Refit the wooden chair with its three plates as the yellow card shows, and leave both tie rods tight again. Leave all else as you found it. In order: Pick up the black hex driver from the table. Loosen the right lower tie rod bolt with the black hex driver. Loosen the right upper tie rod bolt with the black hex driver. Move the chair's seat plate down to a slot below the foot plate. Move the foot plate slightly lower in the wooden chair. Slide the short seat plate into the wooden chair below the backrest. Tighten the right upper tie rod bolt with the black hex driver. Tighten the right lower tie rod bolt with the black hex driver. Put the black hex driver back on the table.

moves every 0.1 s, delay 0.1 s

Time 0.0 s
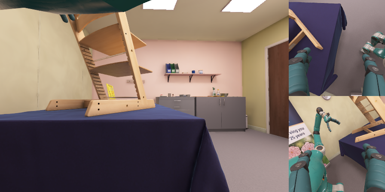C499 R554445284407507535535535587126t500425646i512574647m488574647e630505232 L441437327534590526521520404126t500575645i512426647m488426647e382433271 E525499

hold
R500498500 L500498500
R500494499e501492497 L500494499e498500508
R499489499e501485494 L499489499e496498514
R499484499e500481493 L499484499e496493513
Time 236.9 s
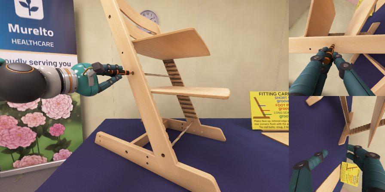C507 R605536312482550585489413549046t500468645i512531647m488532646e639482196 L477497351557494582532594485000t500495651i512469658m488489656e382479268 E505507

Lt500454462
L503500503497500494500t500454461
L503500502495500491500m500519494
L504499502492500489500t500453460
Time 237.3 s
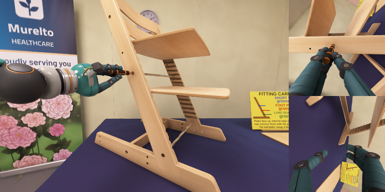C507 R605536312482550585489413549046t500468645i512531647m488532646e639482196 L477497351557493582534593485000t500495651i512469658m488489656e382479268 E505507

L504499502491500487500
L504499502492500488500i500563478m500519494
L504499502495500492500t500454460m500519494
hold
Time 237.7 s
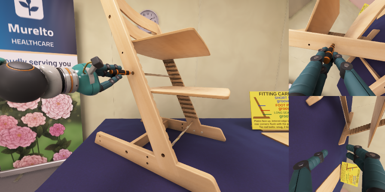C507 R605536312482550585489413549046t500468645i512531647m488532646e639482196 L477497351556494583545586476000t500495651i512468658m488491655e382480268 E505507

hold
L504498502496500494500m500516495e503499503
L505498501494500491500t500455460m500515495e503500504
L505497501494500490500
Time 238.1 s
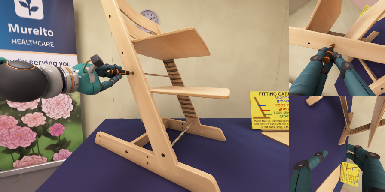C507 R605536312482550585489413549046t500468645i512531647m488532646e639482196 L478497351555494583549583473000t500494650i512468658m488492655e382480268 E505507

L505497501494500490500m500515496
L504497502495501493500t500456460m500514496
L504498502498501496500
Lt500456461m500513496
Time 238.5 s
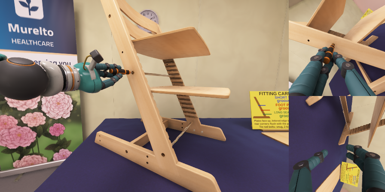C507 R605536312482550585489413548046t500468645i512531647m488532646e639481196 L478496351555495584556577468000t500495650i512468658m488492656e382480269 E505507

Lt500456460
L503498502498501496500t500457463m500512496
L504498502496501493500
L504497502494501491500t500456461
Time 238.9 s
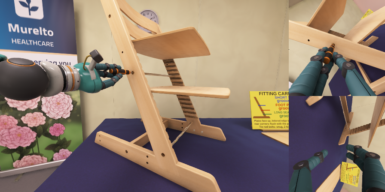C507 R605536312482550585489413549046t500468645i512531647m488532646e639481196 L478496351555495584557576468000t500495650i512468658m488492655e382480269 E505507

L505497501493501489500t500457463
L505497502493501489500t500459465i500561479
L504497502495501491500t500457463i500563477
Lt500458465m500512496
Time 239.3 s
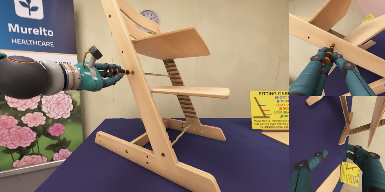C507 R605536312482550585489413548046t500468645i512531647m488532646e639481196 L479495350554495584564567462000t500495650i512469658m488491655e382481269 E505507

Lt500456462i500561479
Lt500459466
Lt500458465m500511497
L503498503496500494500t500458471
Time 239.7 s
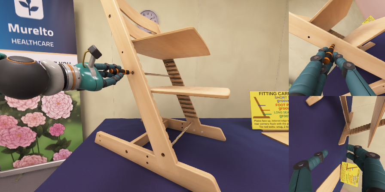C507 R605536312482550585489413549046t500468645i512531647m488532646e639481196 L479495350555495584565565461000t500495650i512469658m488492655e382482269 E505507

L503498503494500491500t500456469
L503498502493500490500t500459472m500511497
L503498503493500490500t500460473
L503498503495500493500t500461473
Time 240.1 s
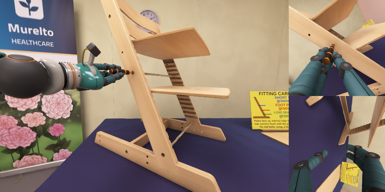C507 R605536312482550585489413549046t500468645i512531647m488532646e639481196 L479495350555495584571556457000t500495651i512469658m488490656e382483269 E505507

Lt500461474
Lt500460473
hold
L503499503497499496500t500459472
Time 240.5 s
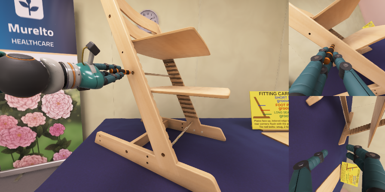C507 R605536312482550585489413549046t500468645i512531647m488532646e639481196 L479495350555495584572554456000t500496651i512470658m488490656e382483268 E505507

L503499503495499493500t500460472
L503498503493499490500t500459471
L503498503492500489500m500513496
L503498503492500489500t500461468
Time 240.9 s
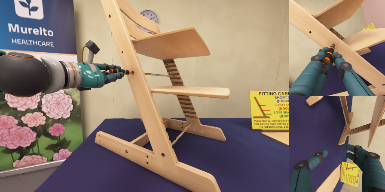C507 R605536312482550585489413549046t500468645i512531647m488532646e639481196 L480494350554496584575547454000t500496651i512470658m488490656e382484269 E505507

L503498503493500491500
Lt500460467
Lt500459466
Lt500457465
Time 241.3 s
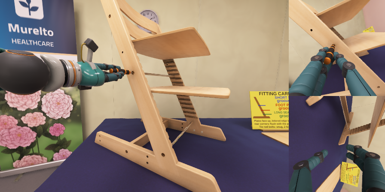C507 R605536312482550585489413549046t500468645i512531647m488532646e639481196 L480494350554496584578541452000t500497651i512470658m488490655e382484268 E505507

L503499502497499496500t500459467m500513496
L503499503495499494500t500458466
L503498503492500491500t500459467
L503497502491500489500m500513496
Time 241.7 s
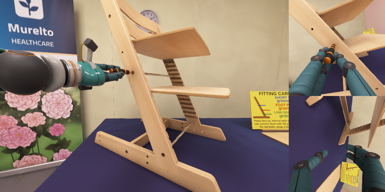C507 R605536312482550585489413549046t500468645i512531647m488532646e639481196 L480494350553496585580535451000t500497651i512470658m488491655e382485268 E505507

L503497502493500490500t500460468
L503497502495500494500t500461469
Lt500462470m500513496
L503498502499500498500t500461469
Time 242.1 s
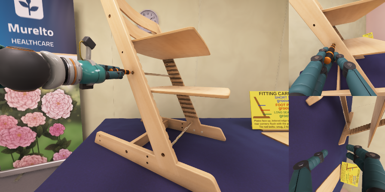C507 R605536312482550585489413549046t500468645i512531647m488532646e639481196 L480494350553498585583523449000t500497650i512470658m488492655e382485268 E505507

Lt500464472
Lt500463471
Lt500462470
L503497502497501495500t500466475
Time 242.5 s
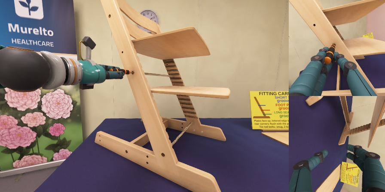C507 R605536312482550585489413549046t500468645i512531647m488532646e639481196 L480494350553498585583523449000t500497650i512470658m488493655e382485268 E505507

L503496502495501492500t500463472
L503496502494501490500t500464472m500511497
L504495502494501490500
Lm500510497
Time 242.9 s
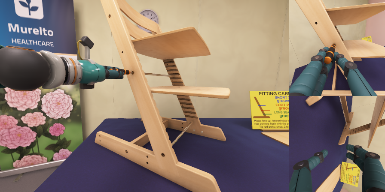C507 R605536312482550585489413549046t500468645i512531647m488532646e639481196 L480493350553498585584511447000t500497650i512471658m488493655e382487268 E505507

L503496502498500497500m500509498
L503496502
Lm500508498
L503496502498501497500t500466475m500510497e502495502
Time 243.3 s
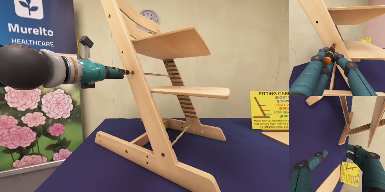C507 R605536312482550585489413549046t500468645i512531647m488532646e639481196 L480493350553498585585508448000t500497650i512471658m488493655e382487268 E505507

L503496502496501494500m500511496e501493502
L503495503495501491500t500464473m500510497e501493502
L503495503494501490500m500507498e501494502
L503495503493501490500m500506498e501493502
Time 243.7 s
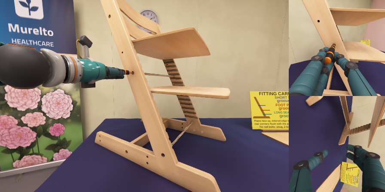C507 R605536312482550585489413549046t500468645i512531647m488532646e639481196 L480493350553499585585500447000t500497650i512471658m488494655e382485268 E505507

L502495503495501492500e501496502
Lt500466475m500506498
Lt500463473m500505498
Lm500505499
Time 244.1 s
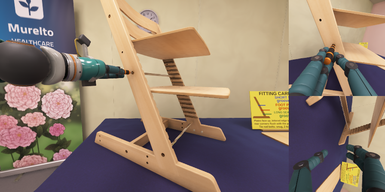C507 R605536312482550585489413549046t500468645i512531647m488532646e639481196 L480492350554499584584492446000t500498650i512471658m488493655e382483269 E505507

Lt500465475m500504499
L502497503497500495500t500465474e502496501
L502497503494501492500t500463473m500504499
L502497503493501490500t500462472m500503499e501493502
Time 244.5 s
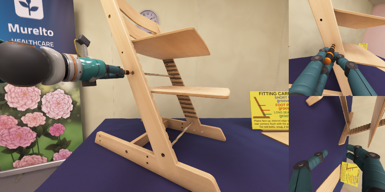C507 R605536312482550585489413548046t500468645i512531647m488532646e639481196 L480492349554499584584488447000t500498650i512471658m488492655e382483268 E505507

L502497503493500490500t500465474
Lt500462472
L502498503497501497500
Lt500465474m500504499
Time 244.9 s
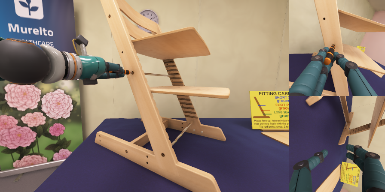C507 R605536312482550585489413548046t500468645i512531647m488532646e639481196 L480491349554499584582478448000t500497650i512471658m488491655e382481269 E505507

hold
L502499503497500498500t500464474e502493502
L502498503495500495500e503487502
L502497504492501492500t500462472e502485502
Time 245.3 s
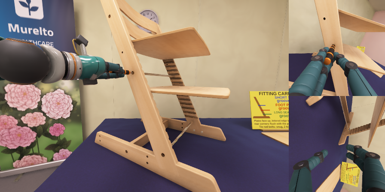C507 R605536312482550585489413549046t500468645i512531647m488532646e639481196 L480491349553499584582476448000t500497650i512471658m488491655e382481269 E505507

L502497504491501490500e502487502
L502497503492501490500m500504499e502491502
L502497503494501492500
hold
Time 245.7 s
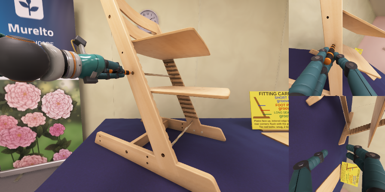C507 R605536312482550585489413549046t500468645i512531647m488532646e639481196 L480491350554500584579465450000t500497650i512471658m488490655e382476269 E505507

hold
L502498503494500494500e503492502
L502497504492500491500e503487503
L502497504491500489500e503489502
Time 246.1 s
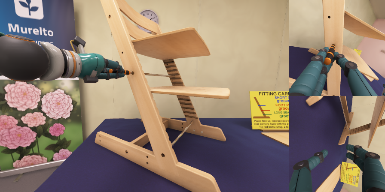C507 R605536312482550585489413548046t500468645i512531647m488532646e639481196 L480491350554501584577459451000t500498650i512470658m488490656e382475269 E505507

L502496503492500490500m500506499e502492501
Le502495501
L502497503498500497500m500508498
Lm500509498
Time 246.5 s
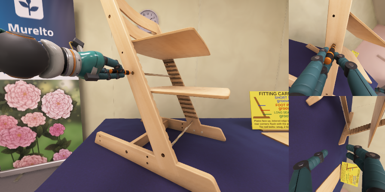C507 R605536312482550585489413549046t500468645i512531647m488532646e639481196 L480491350554502584573448455001t500497650i512471658m488487656e383472269 E505507

Lt500462472
L502497503499501498500m500510497
L501497504497501495500t500464475m500511497
L501496504495500492500m500512497e501498501
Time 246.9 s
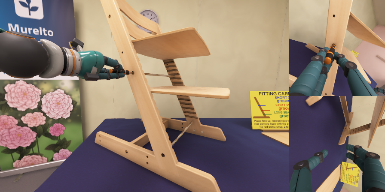C507 R605536312482550585489413549046t500468645i512531647m488532646e639481196 L480490350555502584571447455001t500497650i512471658m488489656e382472269 E505507

L501495504494500490500t500462472e502495501
L501495504494500490500t500465476m500512497e502495501
L501496504496500493500t500464475m500513496
Lt500461473m500514496
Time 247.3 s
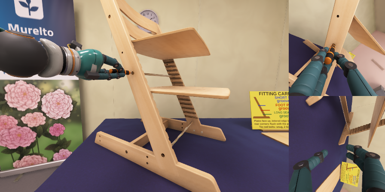C507 R605536311482550585489413549046t500468645i512531647m488532646e639481196 L480490350555502584565436459001t500497650i512471658m488488656e382471269 E505507

Lt500462474
Lt500460472
L501497504498499497500t500465475
L501496504496499494500t500465476
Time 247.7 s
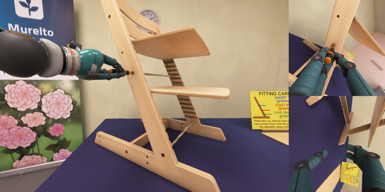C507 R605536312482550585489413549046t500468645i512531647m488532646e639481196 L480490350555502584565435459000t500496650i512470658m488491655e382471269 E505507

L500496505494500491500t500463473e502494501
L500496505493500490500t500465475e502492501
L500496505493499490500t500462472e501495501
L500497505495499492500t500464473e501498501
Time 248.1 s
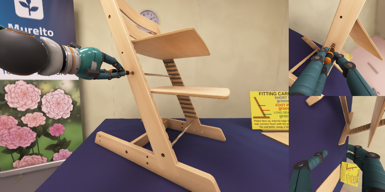C507 R605536312482550585489413549046t500468645i512531647m488532646e639481196 L480489350555503584559427464000t500497651i512470658m488491655e383469269 E505507

Lt500464474
Lt500465476
Lt500463473
L501498504498500497500t500464474
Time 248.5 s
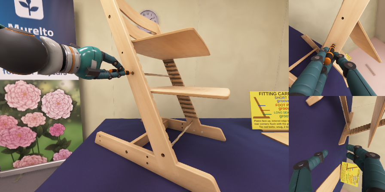C507 R605536312482550585489413549046t500468645i512531647m488532646e639481196 L479489350555503584556424466000t500497651i512470658m488491655e383469269 E505507

L501498504496500494500t500465475
L500497505494500491500t500463473e501497501
L500497505493500490500t500465475m500512497e501494501
L501497504493500490500t500461472e501496500
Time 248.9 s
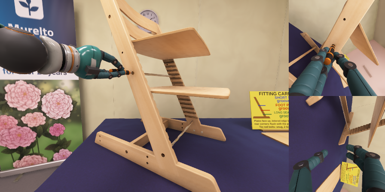C507 R605536312482550585489413549046t500468645i512531647m488532646e639481196 L479488350555503583550419469000t500498651i512471658m488490655e382468269 E505507

L501498504495500493500
Lt500463474m500514496
Lt500461472m500515496
Lt500463474
